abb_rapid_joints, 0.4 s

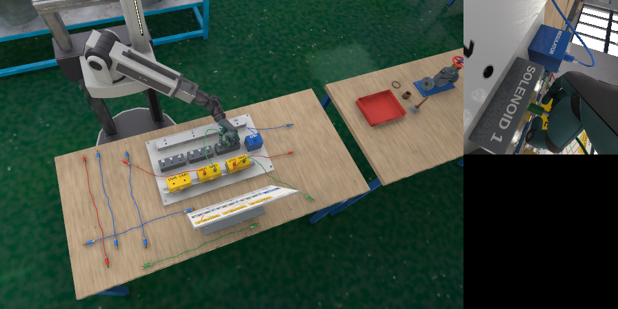R joints -59 66 69 -85 -42 29, 514 448 878, 80 -41 -44, 45 89 -1, 9, tips 18 27 104, 18 68 105, 6 35 85, -9 31 78, -18 32 69. Torso joints 708. Base. Camera 1155 91 2276, -38 23 -90, 35 93 9
MoveAbsJ [-58.5,65.7,69.1,-84.7,-41.9,29.1], vmax, fine, tool0;
g_MoveTo 9.3;
Set_thumb [17.8,27.4,104.5];
Set_index [17.5,68.0,104.9];
Set_middle [6.3,35.4,85.2];
Set_ring [-8.5,31.1,77.6];
Set_little [-17.8,31.5,69.2];
Set_torso [708.2];
Set_base [0.0,0.0,0.0];

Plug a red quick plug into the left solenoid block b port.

MoveAbsJ [-61.8,67.7,60.0,-81.7,-45.1,26.8], vmax, fine, tool0;
g_MoveTo 9.0;
Set_thumb [17.0,26.9,104.3];
Set_index [17.3,68.1,105.1];
Set_middle [6.2,36.2,86.4];
Set_ring [-8.6,31.1,77.2];
Set_little [-17.8,32.0,70.2];
Set_base [-0.1,0.0,0.0];
